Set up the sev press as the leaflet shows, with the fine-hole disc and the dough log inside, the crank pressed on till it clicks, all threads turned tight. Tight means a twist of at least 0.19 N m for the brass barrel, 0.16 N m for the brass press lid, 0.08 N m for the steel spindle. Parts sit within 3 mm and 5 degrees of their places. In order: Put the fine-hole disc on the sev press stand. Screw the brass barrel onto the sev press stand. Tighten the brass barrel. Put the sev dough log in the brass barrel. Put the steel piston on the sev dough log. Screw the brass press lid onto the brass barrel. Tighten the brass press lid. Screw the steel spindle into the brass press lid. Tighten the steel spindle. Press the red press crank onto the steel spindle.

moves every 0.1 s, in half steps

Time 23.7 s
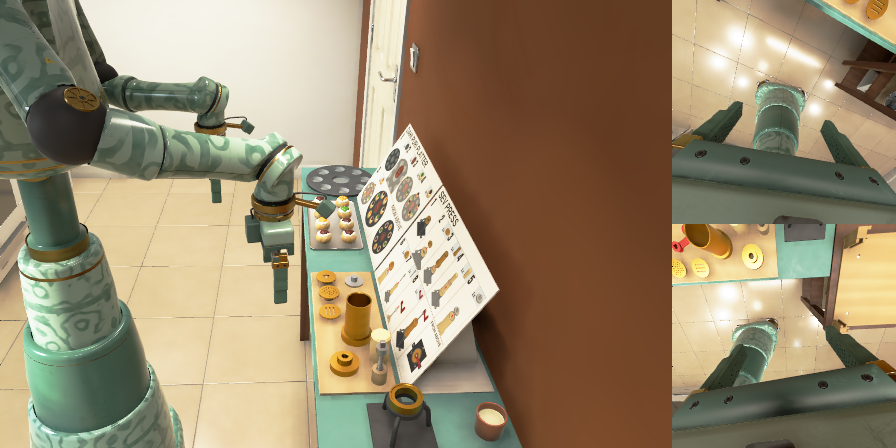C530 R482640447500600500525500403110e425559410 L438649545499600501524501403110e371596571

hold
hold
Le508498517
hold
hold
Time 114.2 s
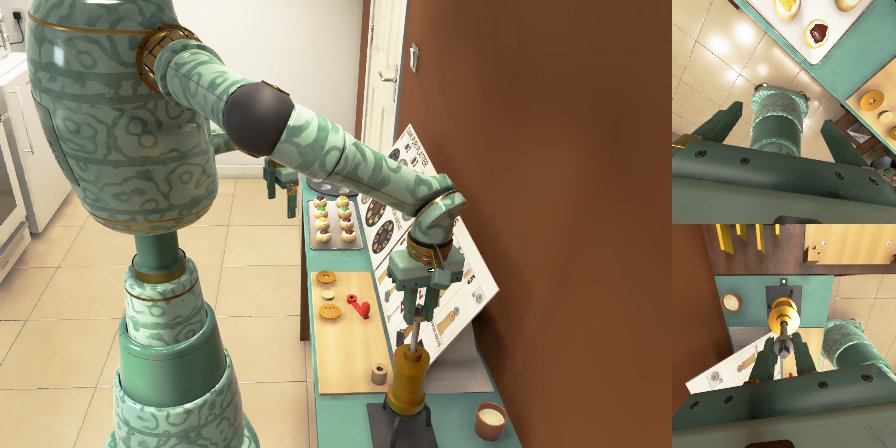C530 R542649434500600500402500480024e480558420 L473683588499600501551501414110e402638593

R499498501500600500500
R499498501500598500500
R500498500500576500500
R500498500500550500511
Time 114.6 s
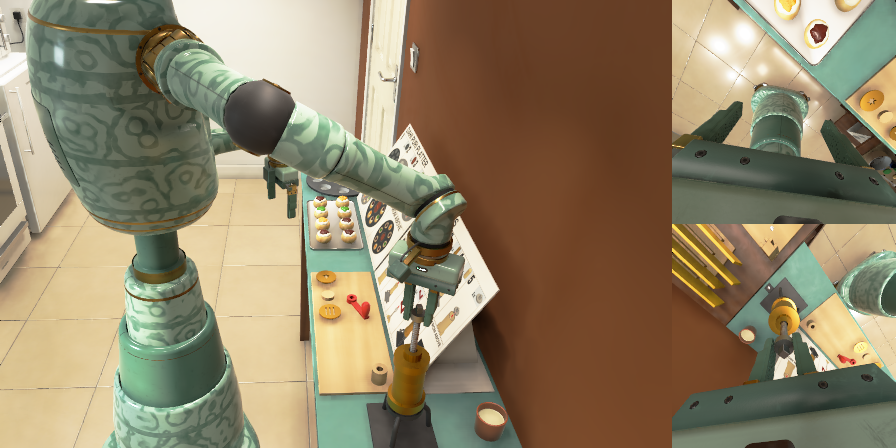C530 R542649434500600500412499547024e481558420 L473683588499600501551501414110e402638593

R499498501499526499500
hold
hold
R499498499500492500500
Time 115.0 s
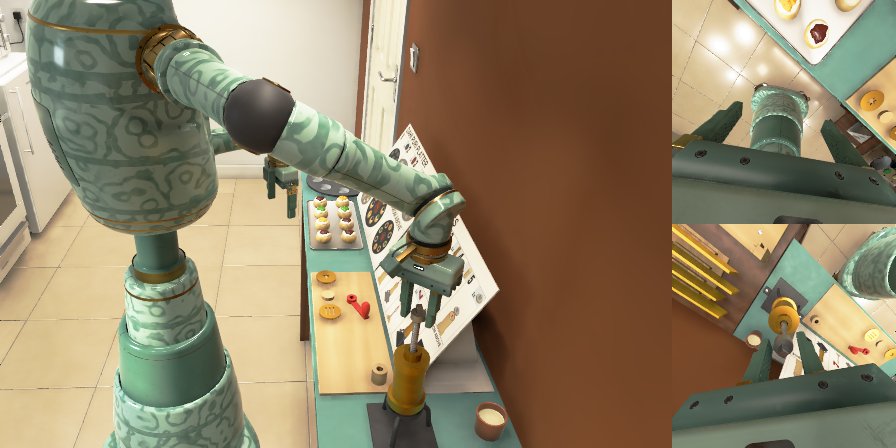C530 R542649434500600500418500557035e481558420 L473683588499600501551501414110e402638593

R500498500500456500500
R500500500500420500500
R500500500500404500500
R499500501500400500500
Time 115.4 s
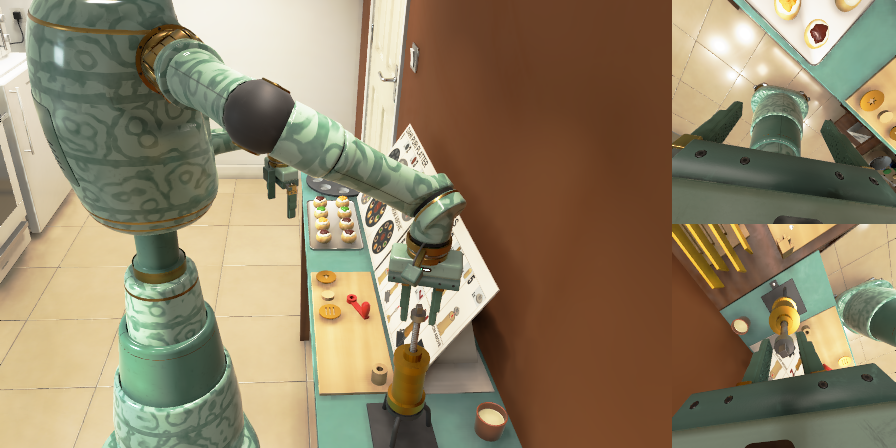C530 R542649434500600500402500519035e480558420 L473683588499600501551501414110e402638593

R497500500500400500500
R499498499499400501500
R500498500499400501500
R501500501500400500500
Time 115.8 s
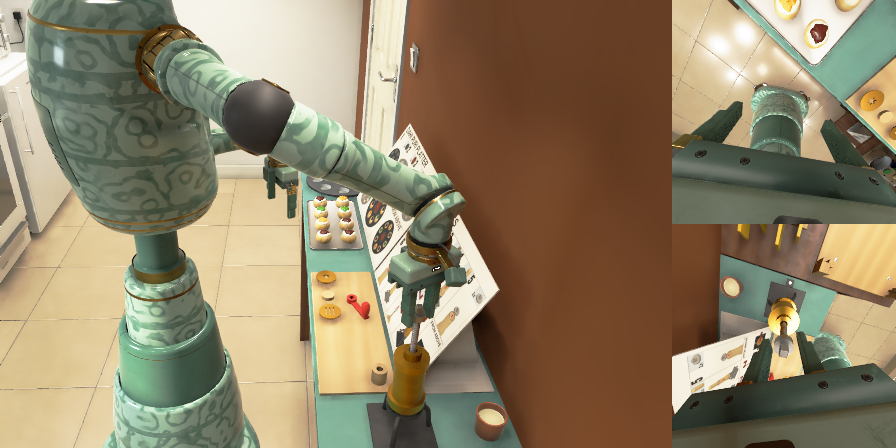C530 R542648434500600500422500437035e480558420 L473683588499600501551501414110e402638593

R500500500500402500500
R497498500500406500500
R497498500500424500500
R500500500500450500500
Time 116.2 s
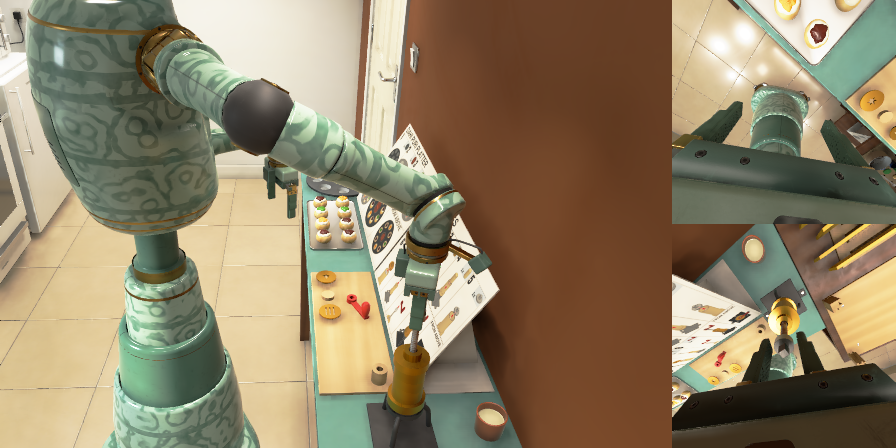C530 R542648434501600500480500402035e480558420 L473683588499600501551501414110e402638593

R500500500499476501500
hold
R500498500500500500500
R499498501500500500480
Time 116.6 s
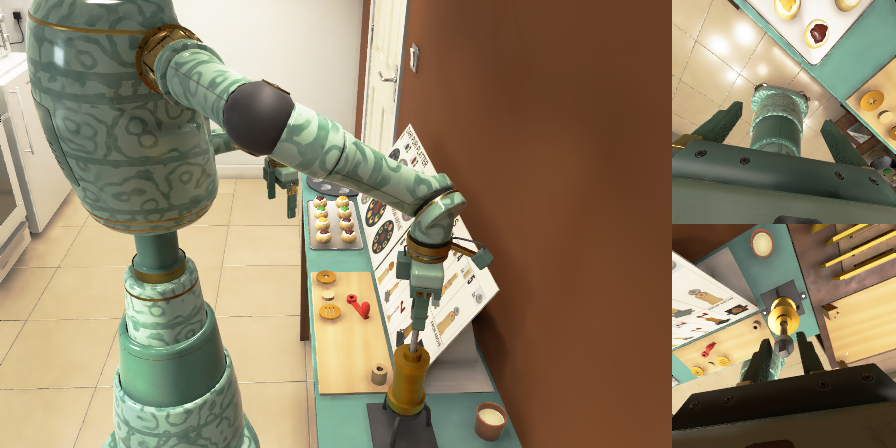C530 R542649434500600500490500400035e480558420 L473683588499600501551501414110e402638593

hold
R500500500
Re497508497
hold
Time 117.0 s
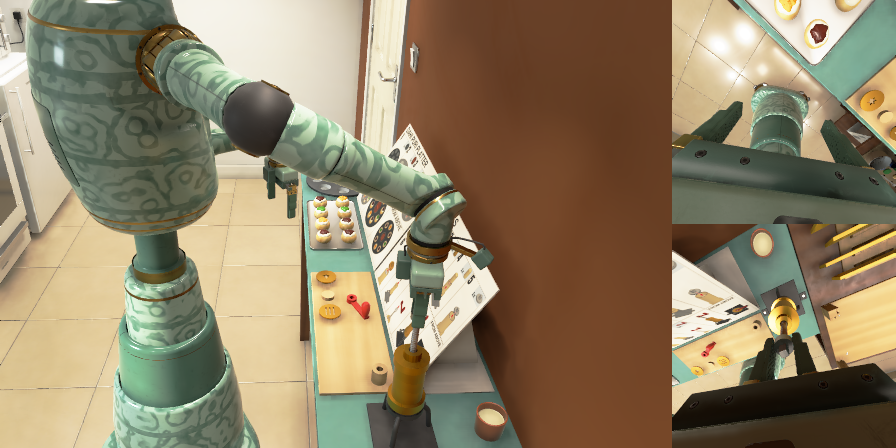C530 R542648434500600500490500400024e480559420 L473683588499600501551501414110e402638593

hold
hold
R500500500500500500500
hold
R500500500500506500500
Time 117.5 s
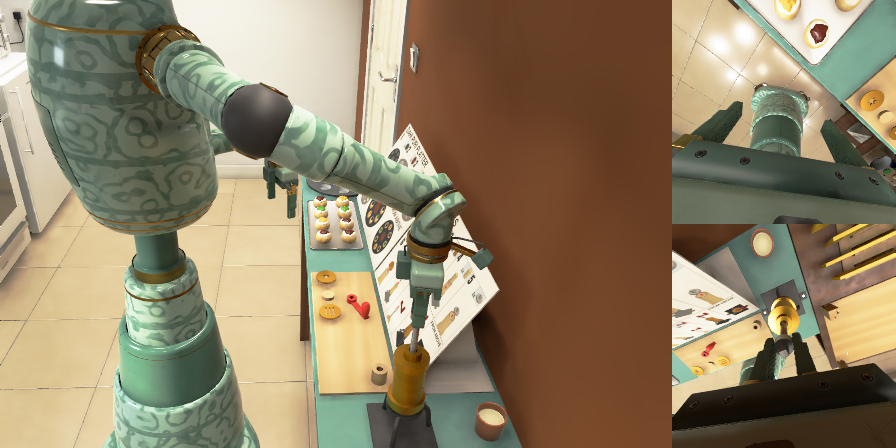C530 R542648434500600500490500401024e480559420 L473683588499600501551501414110e402638593

R500500500500540500500
R500500500500576500500
R500500500500590500500
R500500500501592499500
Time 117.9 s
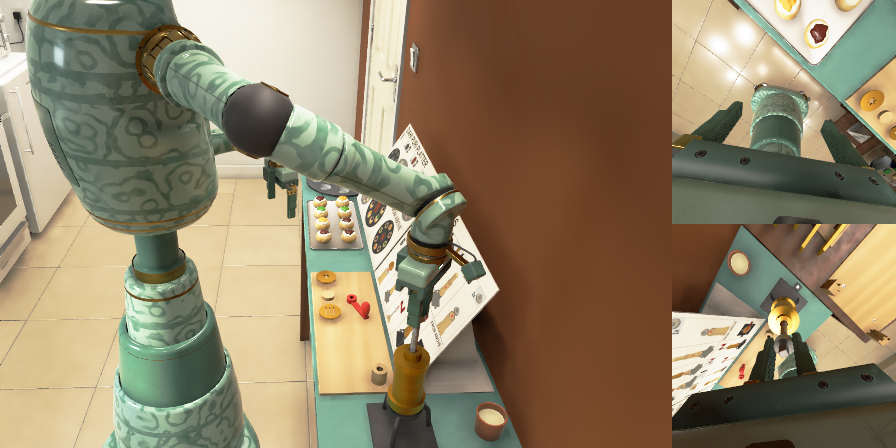C530 R542649434500600500438500421024e480559420 L473683588499600501551501414110e402638593

R500500500501592499500
R500500500500592500500
R500500500500588500500
R500500500499580499500
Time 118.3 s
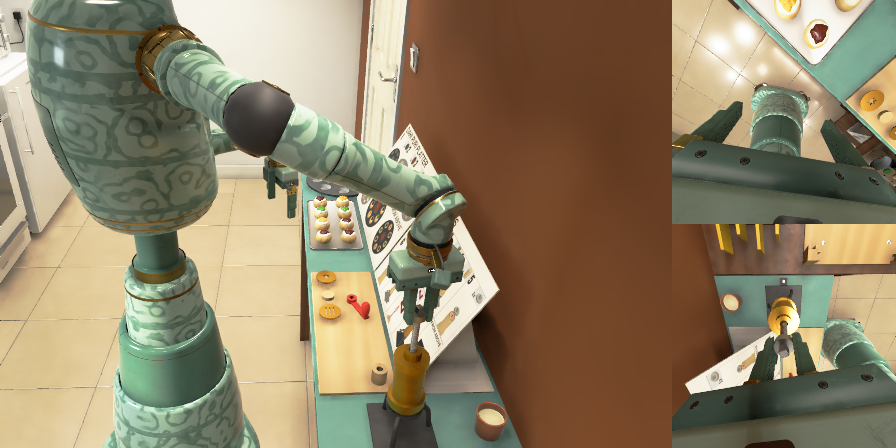C530 R542649434500600500403500478024e481559420 L473683588499600501551501414110e402638593

R500500500499568499500
R500500500500554500500
R500500500501542499500
R500500500501530499500
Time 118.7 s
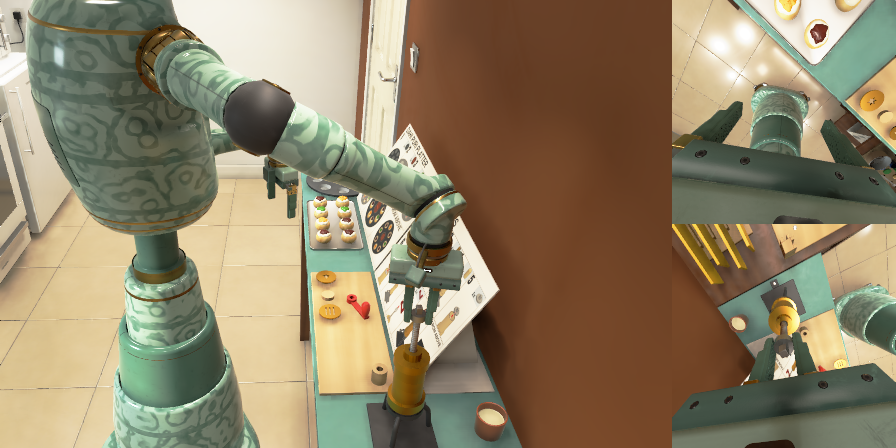C530 R542649434500600501401500515025e481558420 L473683588499600501551501414110e402638593

R500500500500516500500
hold
hold
R499500501500502500511
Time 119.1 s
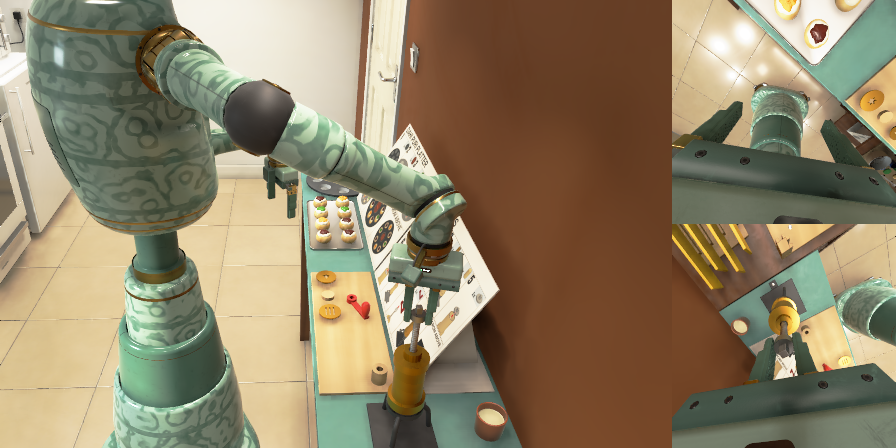C530 R542649434500600500402500519024e481558420 L473683588499600501551501414110e402638593

hold
hold
hold
R499496499
R499484499
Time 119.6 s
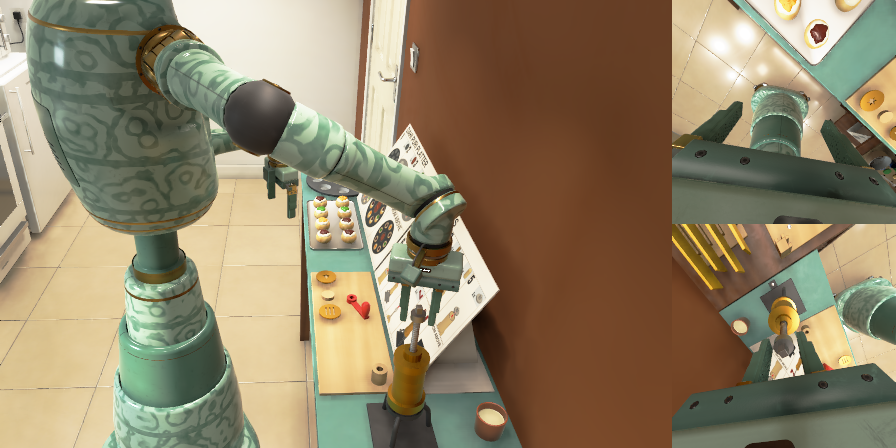C530 R542649434500600500402500520036e481558420 L473683588499600501551501414110e402638593

R500470500
R500452503500498500500
R498442507500492500504
R492458529500484500500e490490495
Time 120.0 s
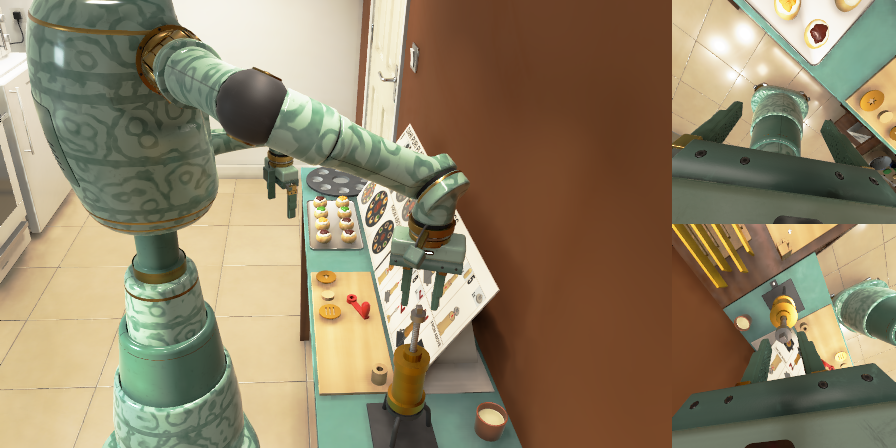C530 R542639434500600500402500518040e478554419 L473683588499600501551501414110e402638593

R486484556500474500500e499502499
R484516580500458500500e513516505
R481540598500446500500e522530510
R478554604500438500500e532546514
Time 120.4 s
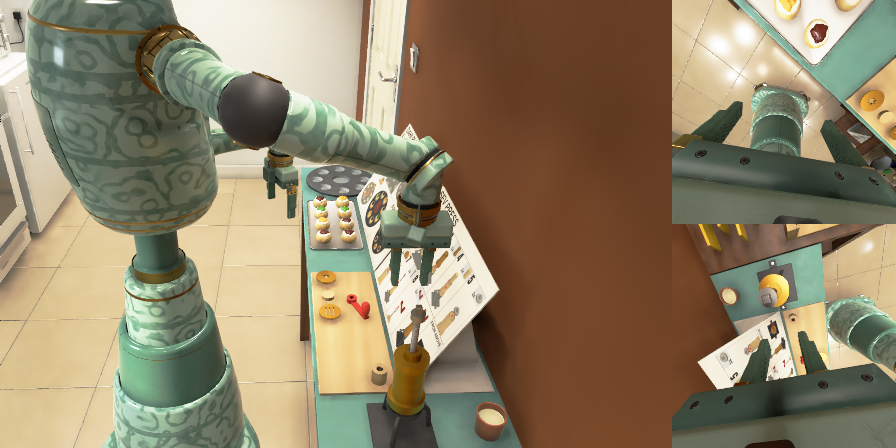C530 R539641451500600500401500488040e480557420 L473683588499600501551501414110e402638593

R475560604500434500500
R475564601500430500500
R476566598501426501500
R478568598501424501500
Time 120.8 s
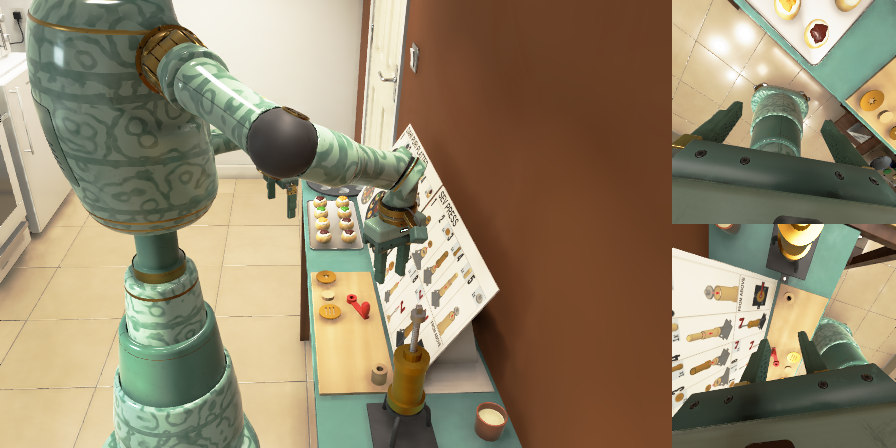C530 R534656473500600500422500438040e488570426 L473683588499600501551501414110e402638593

R477570597500424500500
R477570594500426500500
R477570594500426500500
R479570595501426499500
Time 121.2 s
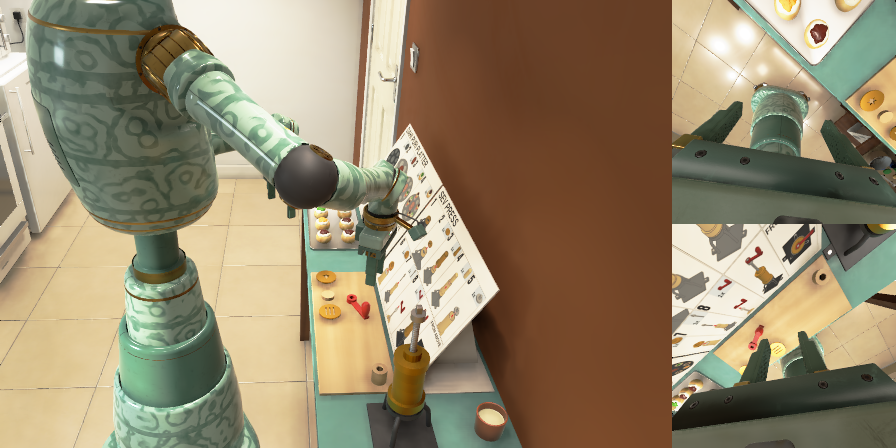C530 R529671494499600500469500405040e495588437 L473683588499600501551501414110e402638593

R479572595501428499500
R479574592500434500500
R479572590500438500500
R481568583501446499500
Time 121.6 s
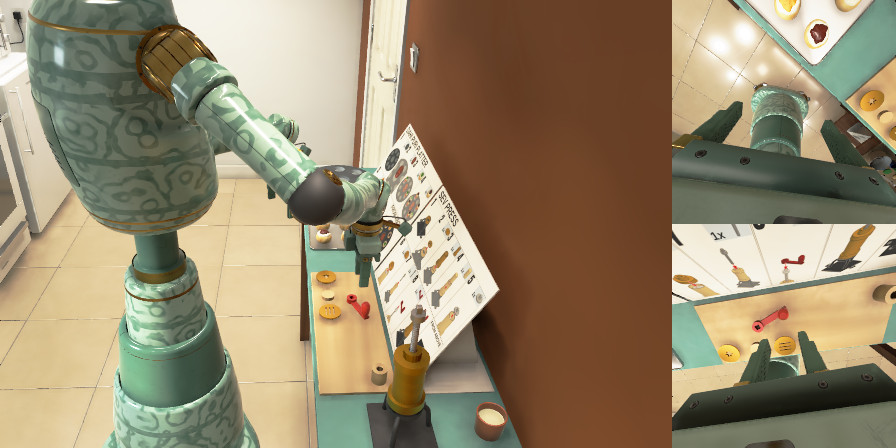C530 R524688515499600500521500402040e498604454 L473683588499600501551501414110e402638593

R484562571501456499500
R489546550500470497500
R494526529500484497500
R497512511501494499500
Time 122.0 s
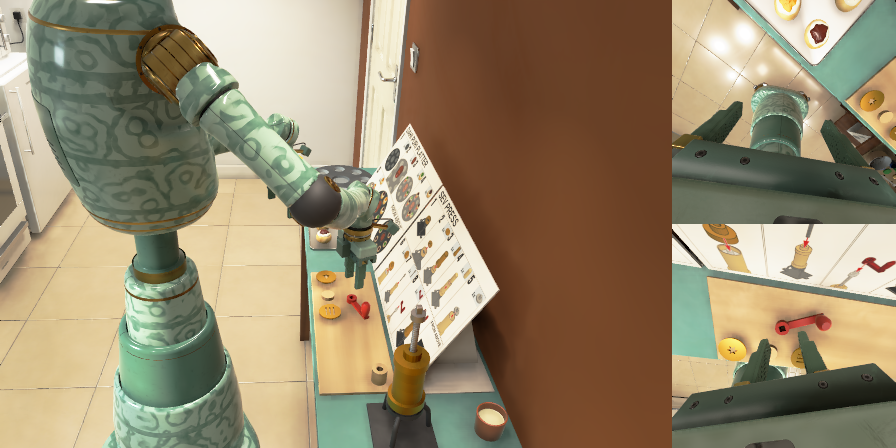C530 R522698527500600500545500411040e498612466 L473683588499600501551501414110e402638593

hold
hold
hold
hold
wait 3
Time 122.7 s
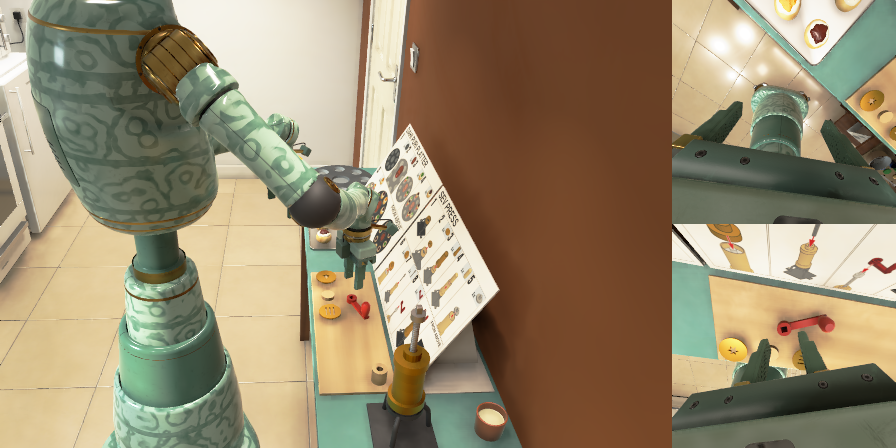C530 R521699527500600500545500411040e497612466 L473683588499600501551501414110e402638593

R500506500
R500516500
R499528499
R497538497
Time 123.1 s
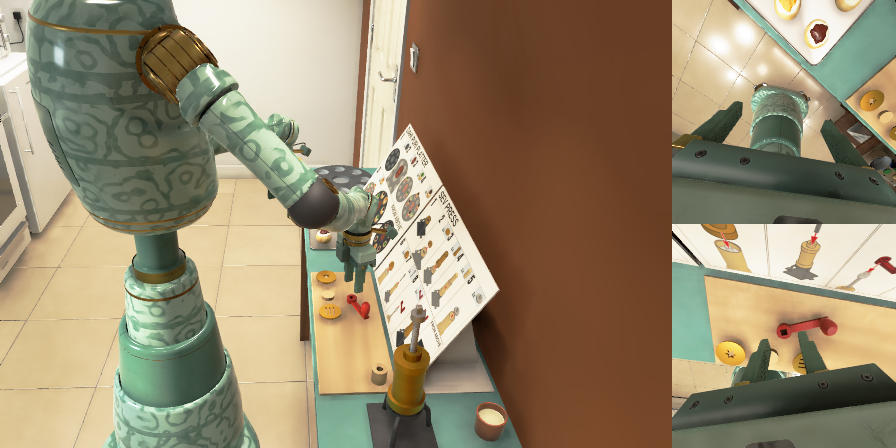C530 R522703527500600500545500411040e497614468 L473683588499600501551501414110e402638593

R497538500
R499534501e496510520
R500524500
R500514500
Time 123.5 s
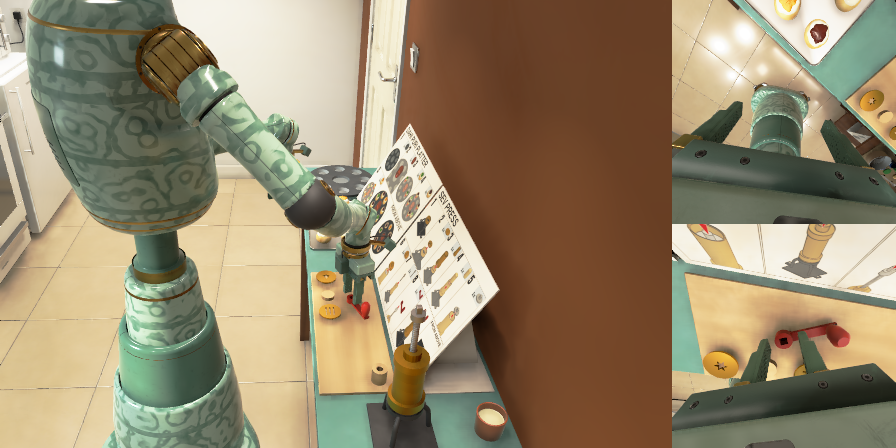C530 R521710527500600500545500411040e495616472 L473683588499600501551501414110e402638593

R499506499
hold
R500500500
R500500500500500500476
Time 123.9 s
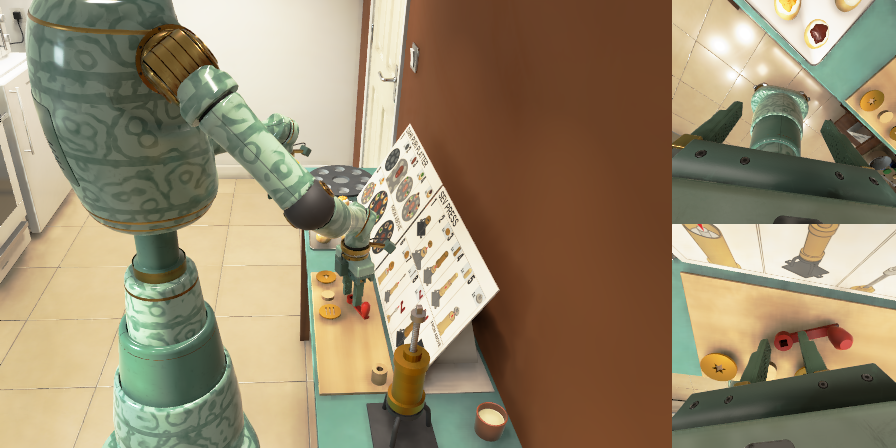C530 R521711527500600500545500411040e495617472 L473683588499600501551501414110e402638593

hold
hold
hold
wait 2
R500484500
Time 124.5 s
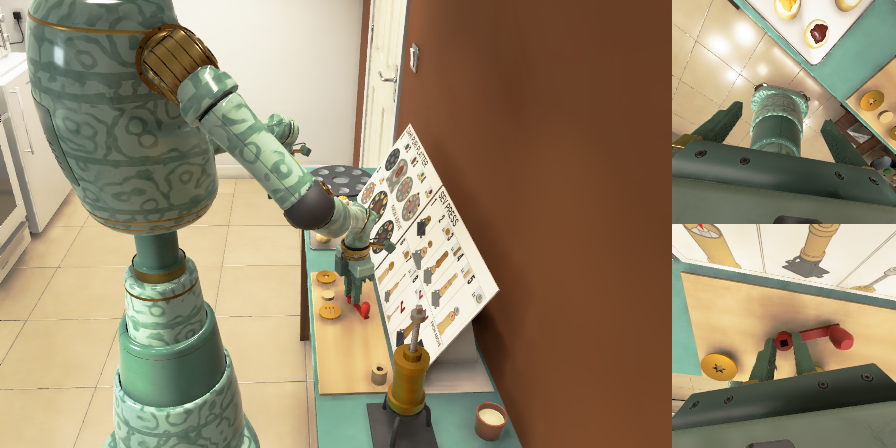C530 R521711527500600500545500411024e495617472 L473683588499600501551501414110e402638593

R501466499
R502440493499502501500
R502418487499504501500
R505402473500506500500
